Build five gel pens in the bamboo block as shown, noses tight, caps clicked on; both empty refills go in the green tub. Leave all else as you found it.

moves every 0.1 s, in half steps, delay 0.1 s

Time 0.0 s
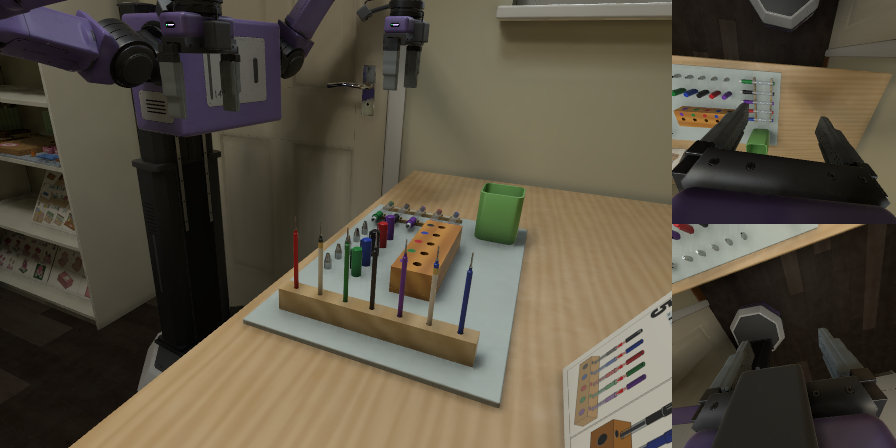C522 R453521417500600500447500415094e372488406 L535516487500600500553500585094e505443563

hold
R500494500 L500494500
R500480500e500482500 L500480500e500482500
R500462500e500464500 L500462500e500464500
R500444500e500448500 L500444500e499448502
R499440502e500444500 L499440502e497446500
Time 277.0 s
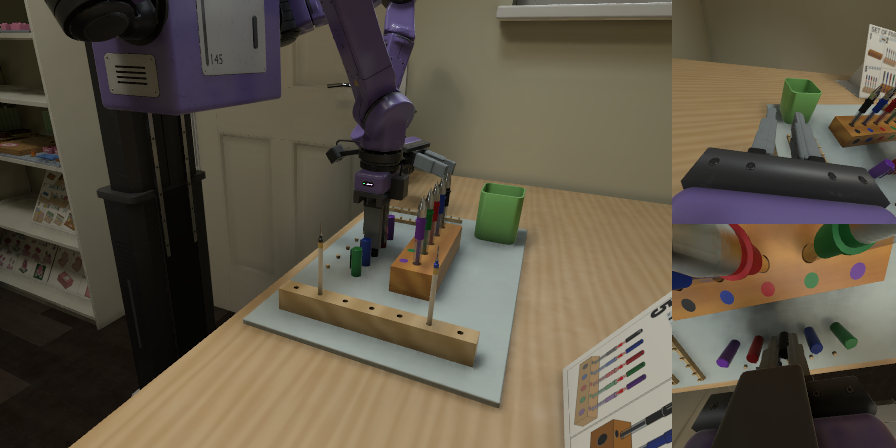C522 R519574419500600500457500410015e480448401 L563555472573520434433500426024e536463525

R500424500
R502400501e453440476
R505384503e444436475
R514380508e446444479
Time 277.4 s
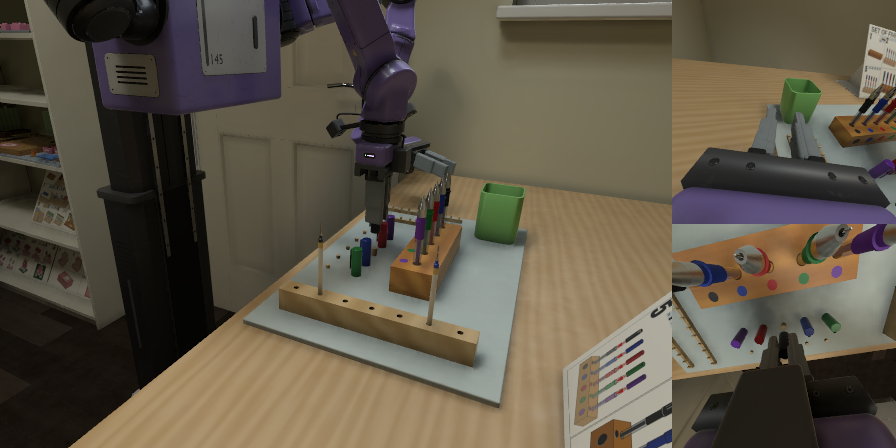C522 R519561419500600500457500410015e475440399 L563555472573520434433500426024e536463525

R535388520e463462493
R558402536e485482507
R580422550e514506522
R594442555e531524532
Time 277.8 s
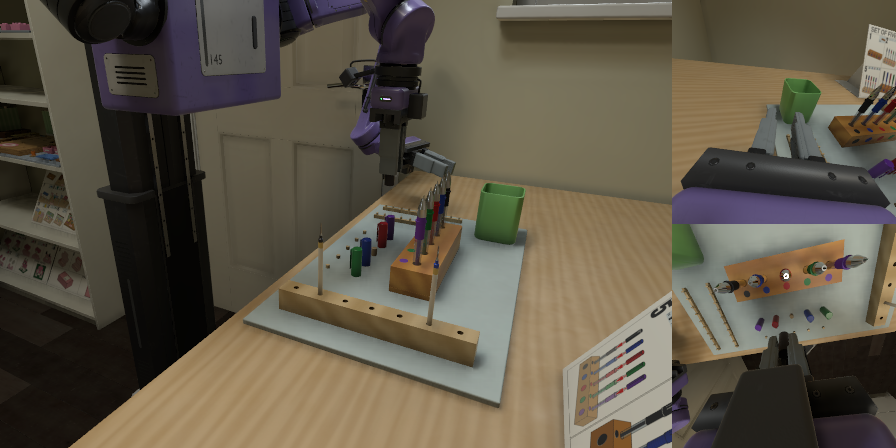C522 R526541423500600500456500410015e468432397 L562555472573520435433500426024e536463526

R601466538e545542530
R600484515e547554521
R583498493
R560504484
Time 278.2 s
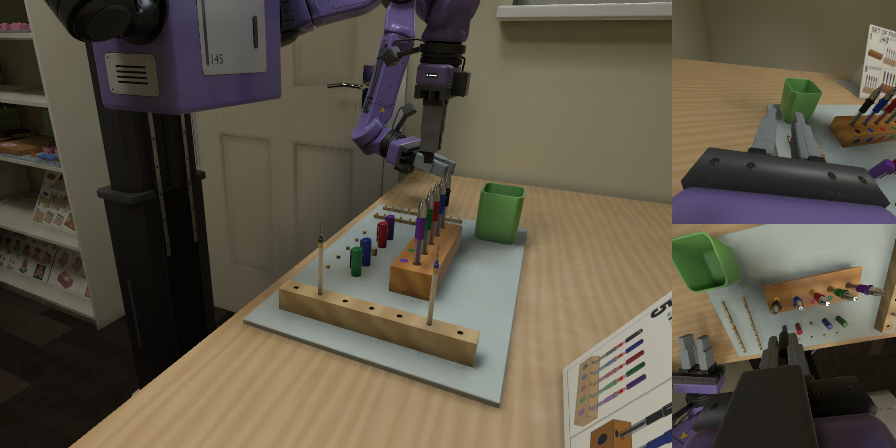C522 R543535429499600500457499410015e474438402 L563555472573520435433500426024e536463525

R532506486
hold
hold
hold
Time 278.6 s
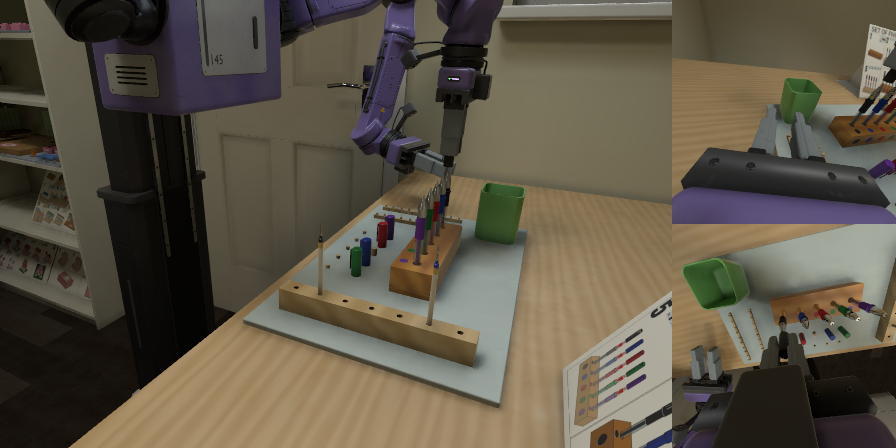C522 R549536427500600500457500410015e478444403 L563555472573521435433500426024e536463525

hold
R501500498
R503502500
R503504502
R503508502
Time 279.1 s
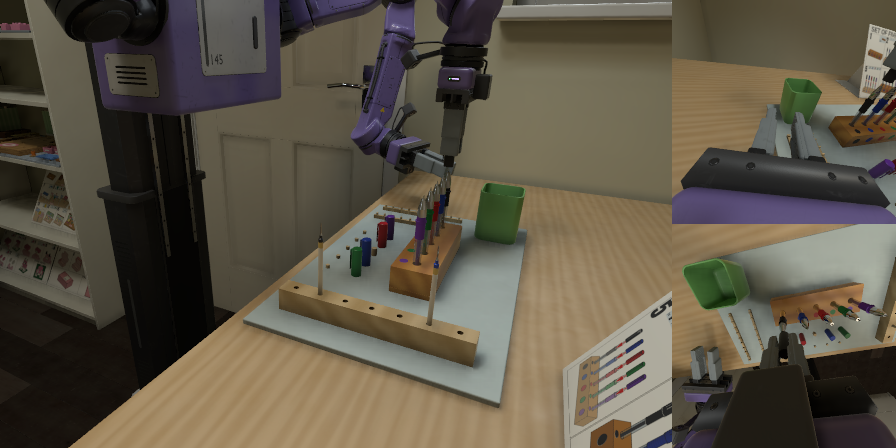C522 R549536427500600500457500410015e478444403 L563555472573521434433500426024e536463525

R502512501
R500514500
R500514500
R500514500
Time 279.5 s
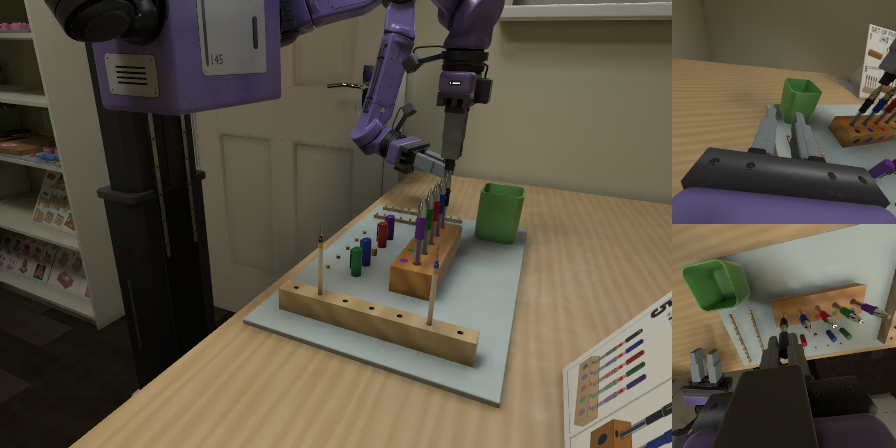C522 R550538427500600500457500410015e479445403 L563555472573521434433500426024e536463526

R500514500
R500514500
R500514500
R500514500
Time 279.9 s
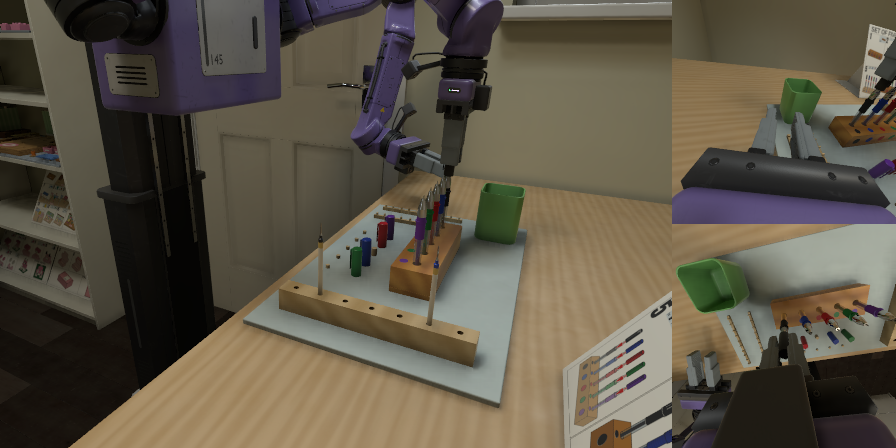C522 R550541428500600500457500410015e480446403 L563555472573520434433500426024e536463525

R498514499
R498514499
R498514499
R500514500
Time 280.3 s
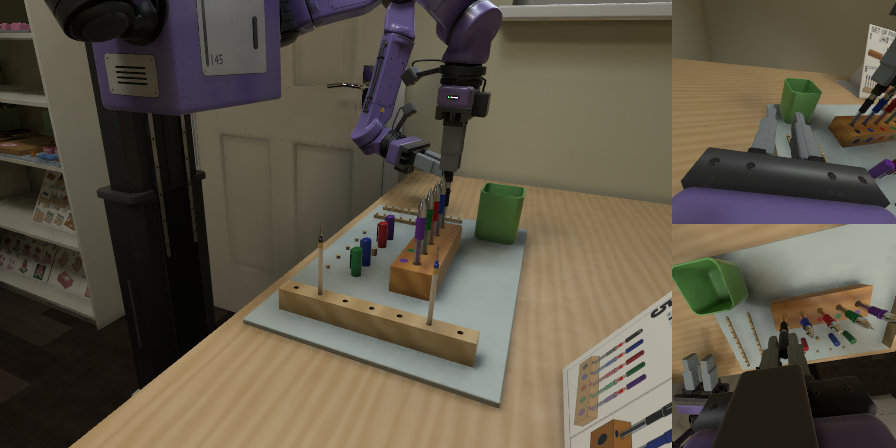C522 R550543427500600500457500410015e480447403 L563555472573520434433500426024e536463525

R500514500
R500514500
R500512500
R499512502
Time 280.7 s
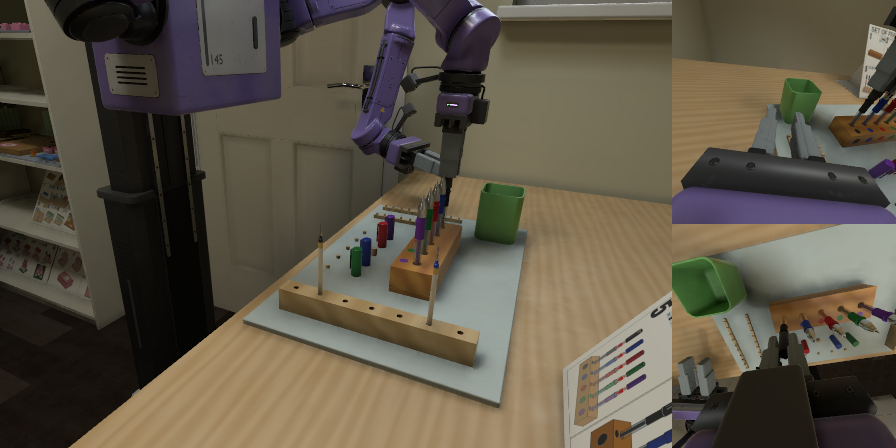C522 R550546427500600500457500410015e481449404 L563555472573521434433500426024e536463525

R499514502
R499516502
R500516500500500500500
hold
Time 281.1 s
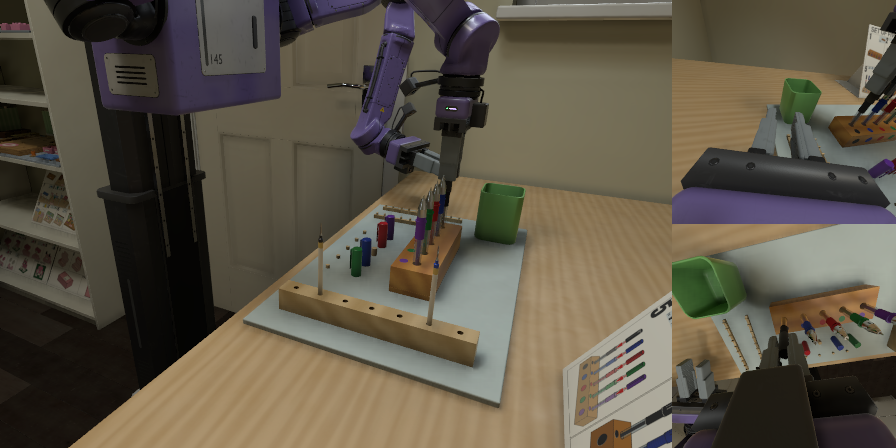C522 R550547428500600500456500410015e482449404 L562555472573520434433500426024e536463525

hold
R500508500
R500502500500500500510
R500500500
hold
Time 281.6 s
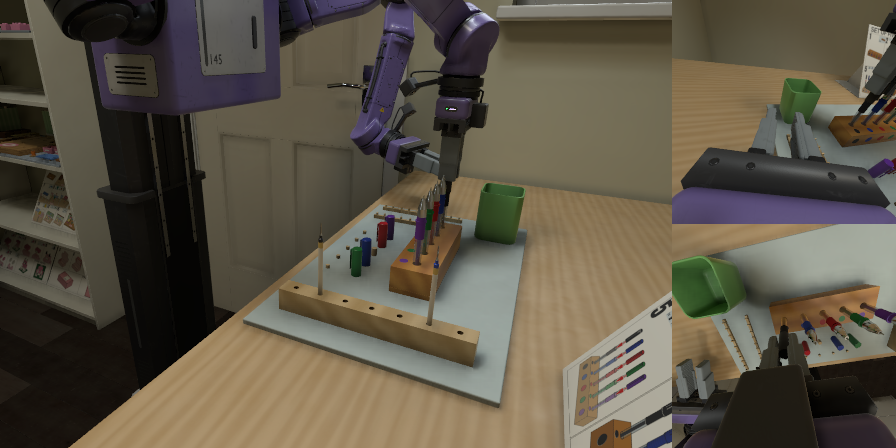C522 R550547428500600500456500410025e482450404 L562555472573520434433500426024e536463525

hold
R494498501
R480494508
R461492514
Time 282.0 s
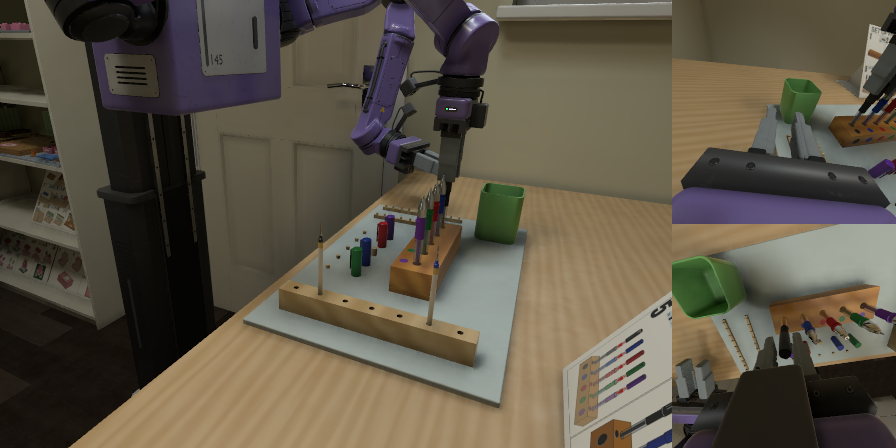C522 R550547428500600500456500410025e481449404 L563555472573520434433500426024e536463526

R433492508e468450487
R409498489
R397510459
R396520433
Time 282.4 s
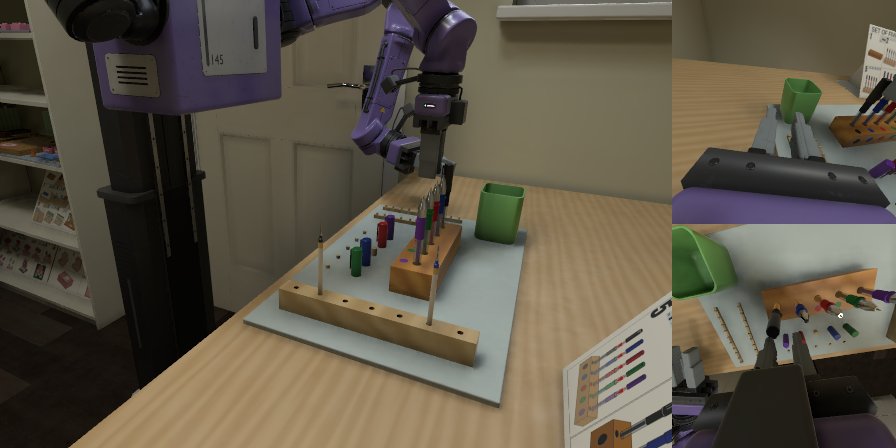C522 R540546429500600500456500410025e477442402 L563555472573520434433500426024e536463526

R399530418
R404536417
R423560435
R448580456e516524482
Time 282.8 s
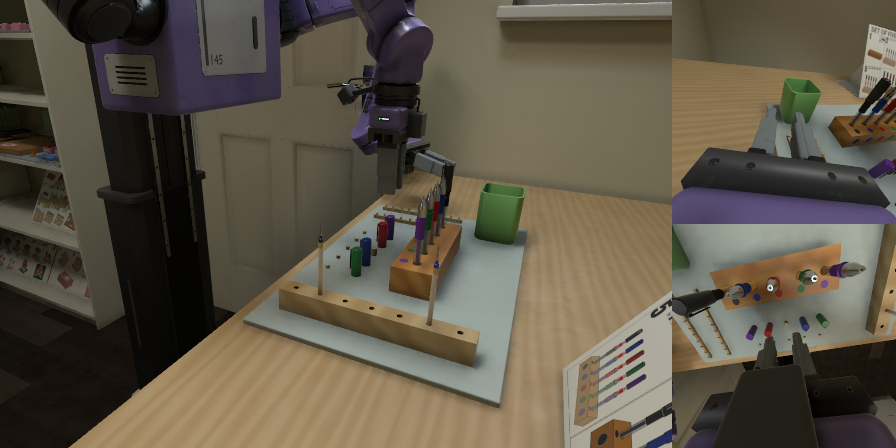C522 R522551416501600500456500410025e469434395 L563555472573520434433500426024e536463526

R473582479
R490566490
R498538499
hold
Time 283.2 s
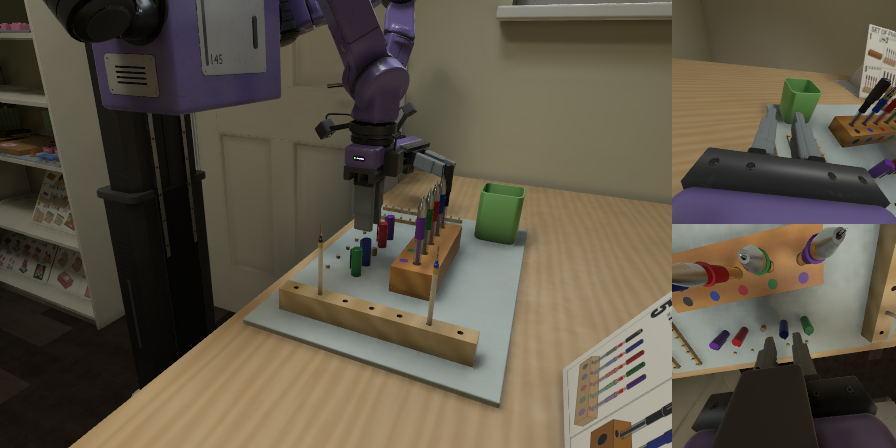C522 R515564410500600500456500410025e472439393 L563555472573521435433500426024e536463526

hold
hold
hold
R501518498
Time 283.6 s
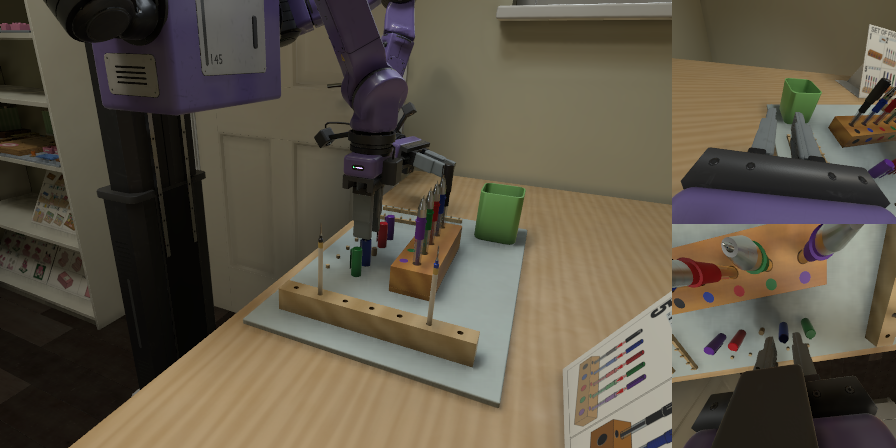C522 R515566410500600500456500410025e473440394 L562555472573520434433500426024e536463525

R501534498
R501546498
R501544498
R501530498
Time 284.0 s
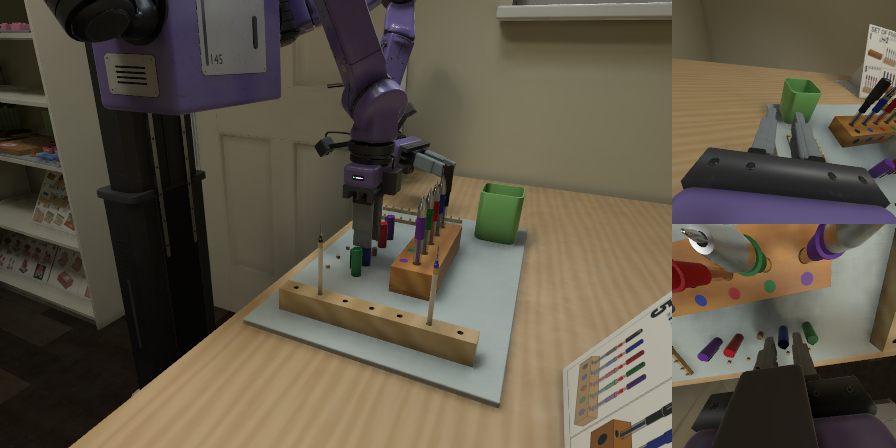C522 R515571410500600500456500410025e476443394 L563555472573521435433500426024e536463525

R500514500
hold
R500498500500500500475
hold
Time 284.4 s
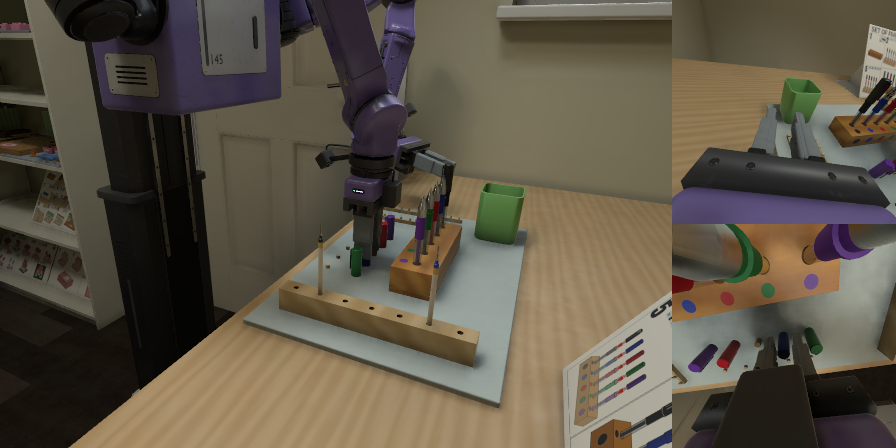C522 R515574410500600500456500410025e478446395 L563555472573521434433500426024e536463525

R500500500
hold
hold
hold
R500480500
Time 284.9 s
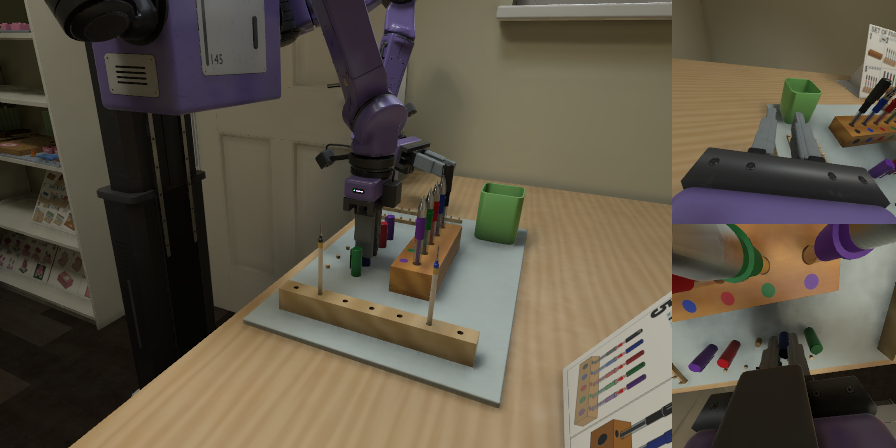C522 R515574410500600500456500410015e478446395 L563555472573520434433500426024e536463525

R500458500
R500424500
R499402502e447440477
R505384503e437436475
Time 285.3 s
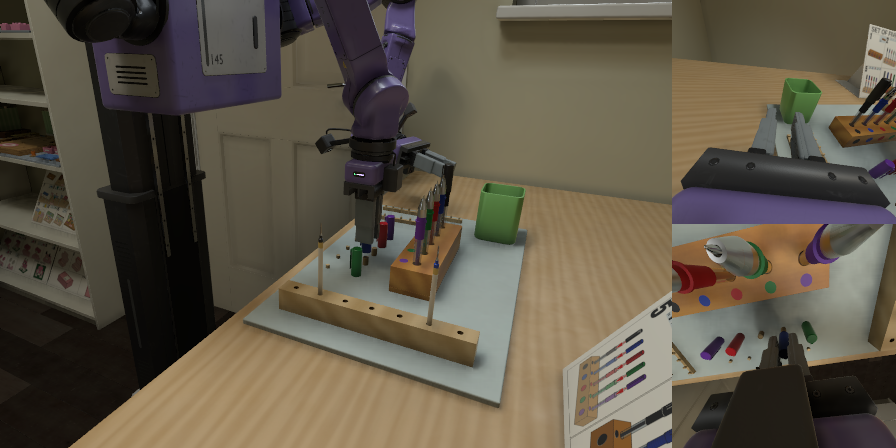C522 R515566410500600500456500410015e475441394 L563555472573520434433500426024e536463525

R513380509e439444479
R535388520
R557402533
R580422550
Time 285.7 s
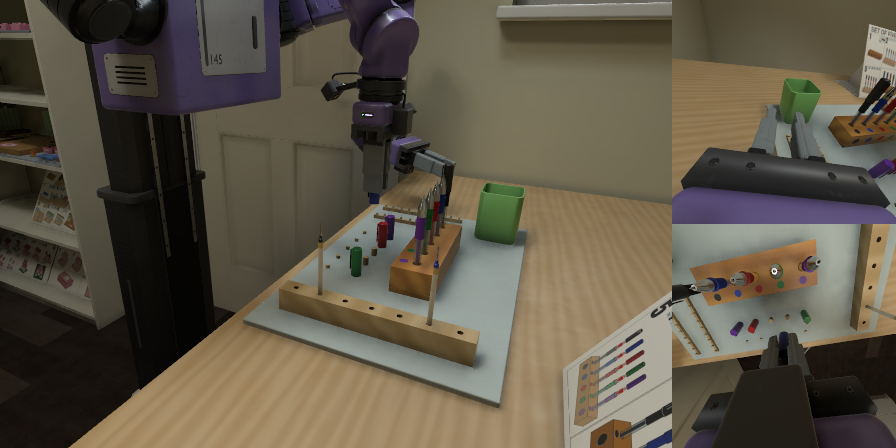C522 R519546412500600500456500410015e464431391 L562555472573520434433500426024e536463525

R594442555
R601464538
R600482515
R582496492
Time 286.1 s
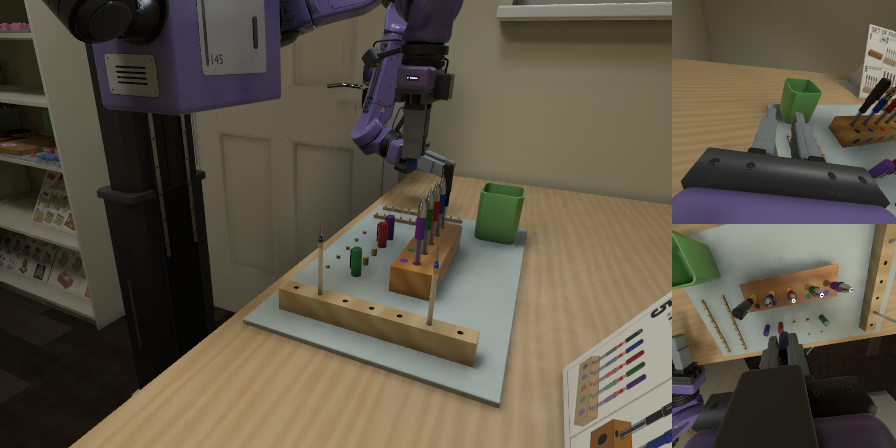C522 R535536420499600500456499410015e468433396 L563555472573520435433500426024e536463525

R560504484
R532506486
R513504492
Re500504493
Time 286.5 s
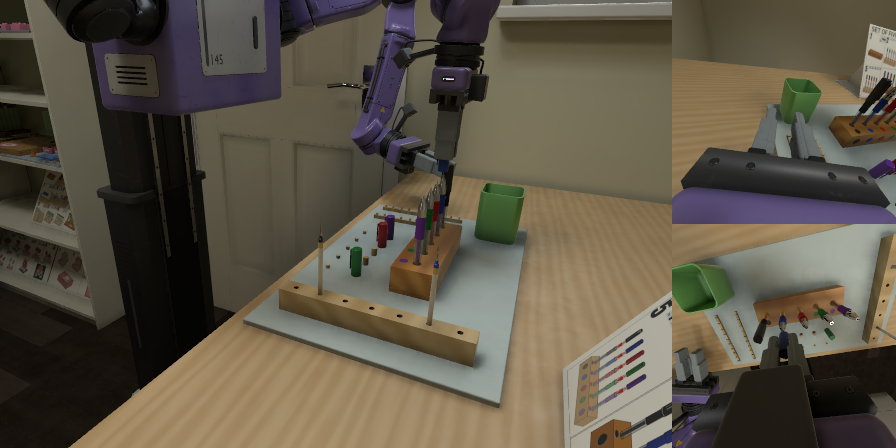C522 R545536418499600500457500410015e475440398 L563555472573521435433500426024e536463525

hold
hold
hold
hold
